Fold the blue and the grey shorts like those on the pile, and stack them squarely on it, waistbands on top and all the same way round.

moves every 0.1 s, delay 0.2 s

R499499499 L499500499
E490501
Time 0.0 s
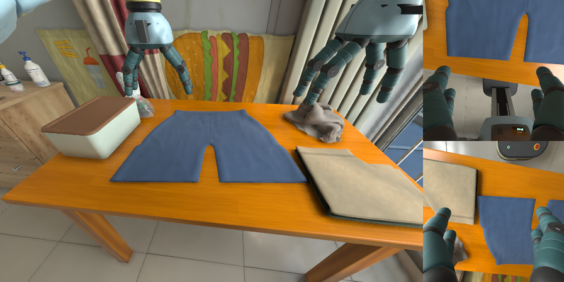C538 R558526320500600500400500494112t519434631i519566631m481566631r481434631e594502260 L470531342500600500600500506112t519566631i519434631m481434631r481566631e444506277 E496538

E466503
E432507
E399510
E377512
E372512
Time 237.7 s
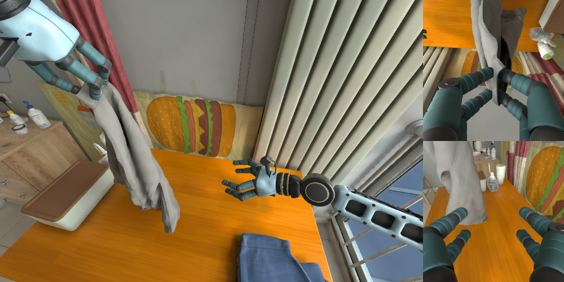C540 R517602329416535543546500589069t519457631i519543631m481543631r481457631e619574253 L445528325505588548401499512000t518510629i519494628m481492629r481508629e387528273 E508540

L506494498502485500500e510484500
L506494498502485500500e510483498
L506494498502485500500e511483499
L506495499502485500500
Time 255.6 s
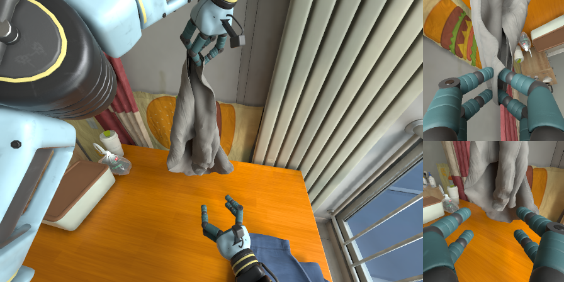C540 R504615309461509592592499539061t519462631i519539631m481539631r481461631e564616193 L492523364463581545423500436000t518510629i519494628m481492629r481508629e463510290 E508540

hold
hold
hold
hold
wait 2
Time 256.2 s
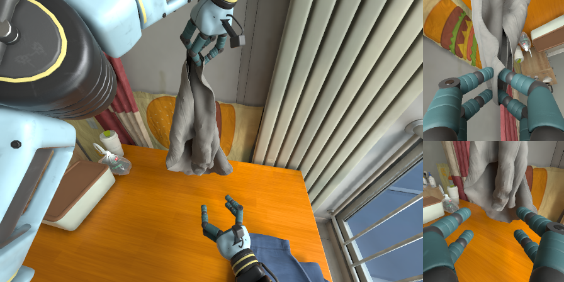C540 R504615309461509592592499539061t519462631i519539631m481539631r481461631e564616193 L492523364463581545423500436000t518510629i519494628m481492629r481508629e463510290 E508540

hold
hold
hold
hold
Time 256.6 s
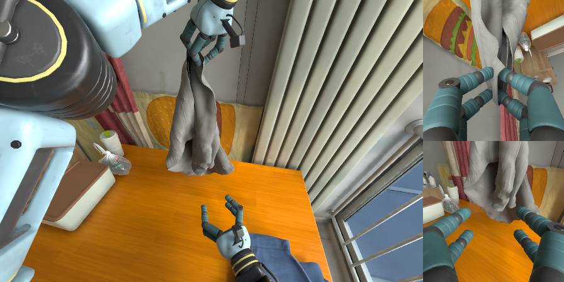C540 R504615309461509592592499539061t519462631i519539631m481539631r481461631e564616193 L492523364463581545423500436000t518510629i519494628m481492629r481508629e463510290 E508540

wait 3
Rt500499501i500501501m500501501r500499501
Rt500492502i500508502m500508502r500492502
Rt500485502i500518502m500518502r500482502
Rt500479500i500523500m500522500r500477500
Rt500480498i500520498m500520498r500480498
hold
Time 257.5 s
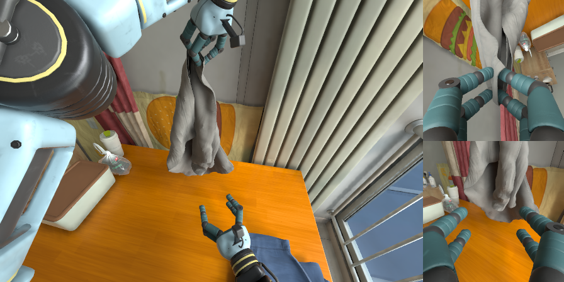C540 R504615309461509592592499539076t519454633i519546633m481546633r481454633e564616193 L492523364463581545423500436000t518510629i519494628m481492629r481508629e463510290 E508540

hold
hold
Rm500501500
R498500501500500504500t500503501i500496501m500496501r500504501
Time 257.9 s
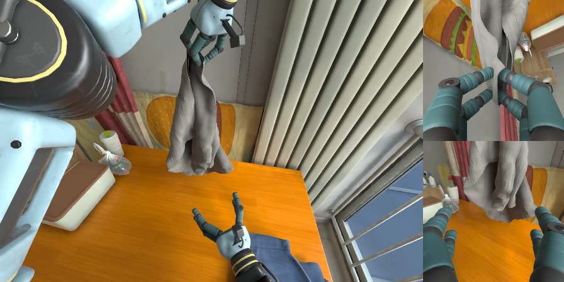C540 R504615309461509592592499539112t519434631i519565631m481565631r481435631e564616193 L492523364463581545423500436000t518510629i519494628m481492629r481508629e463510290 E508540

R495500505501499511500t500510503i500485504m500485504r500514504
R493499510501498518500t500505500i500495500m500495500r500504500
R491499512502497523500t500501499i500501499m500501499r500499499
R490499513501496525500t500503501i500494501m500494501r500507501
R490499513502496525500t500502499i500499499m500499499r500501499
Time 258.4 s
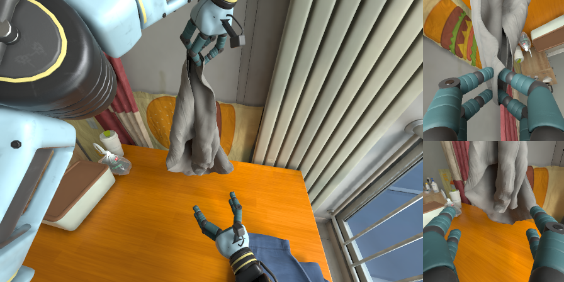C540 R503615311460505591591507540100t519441633i519557633m481557633r481442633e562616194 L492523364463581545423500436000t518510629i519494628m481492629r481508629e463510290 E508540

R490499514501496525500t500503499m500498499r500501499
R490499514502496525500i500501498m500500498r500499498
R490499514501496525500t500504500i500498499m500498499r500501499
R490499513502496525500t500505500i500497499m500496499r500503499
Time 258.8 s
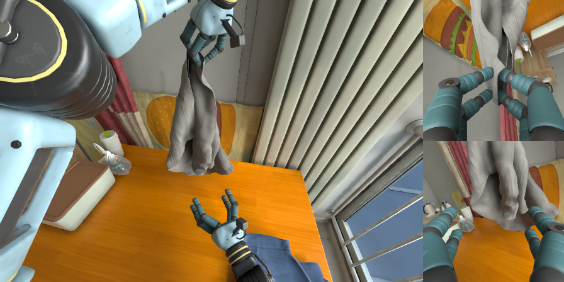C540 R500614315457492590585530544097t519443632i519556632m481556632r481443632e558618197 L492523364463581545423500436000t518510629i519494628m481492629r481508629e463510290 E508540

R490499513501497525500t500505500i500496500m500496500r500504500
R489500513501497525500t500504500i500496500m500495500r500504500e479504518
R489499514501497525500t500505500i500495500m500495500r500505500e478504519
R489499514502496525500t500505500m500495500e479504520
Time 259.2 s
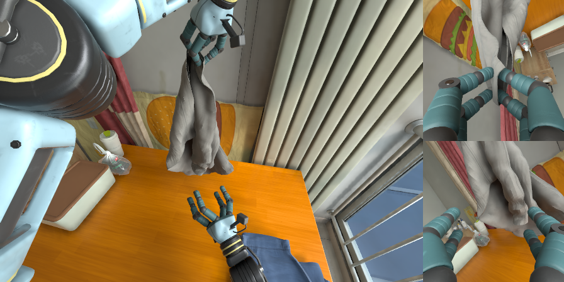C540 R497614320457479588572551548090t519448631i519554631m481553631r481445631e554620203 L492523364463581545423500436000t518510629i519494628m481492629r481508629e463510290 E508540

R489499514502496525500t500504500i500495500m500495500r500504500e481503522
R489499513502496525500t500504500i500495500m500495500r500505500e483502524
R491499511501497520500i500495500r500505500e491503522
R494499507500498513500r500505500e502504519
